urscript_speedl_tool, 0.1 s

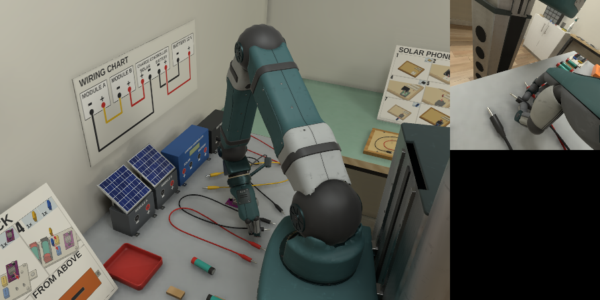R 92 801 827, 28 96 0, -1 1 -100, 0, tips 18 35 106, 19 55 108, 7 44 64. Base. Camera 811, 0 54 84, 100 0 0

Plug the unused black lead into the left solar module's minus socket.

speedl(in_tool([0.032, 0.004, -0.185, 0.25, 0.52, 0.72]), a=5)
rq_move(255)
set_thumb([0.000, 0.000, 0.000])
set_index([0.000, 0.000, 0.000])
set_middle([0.000, 0.000, 0.000])
set_base([0.000, 0.000, 0.00])
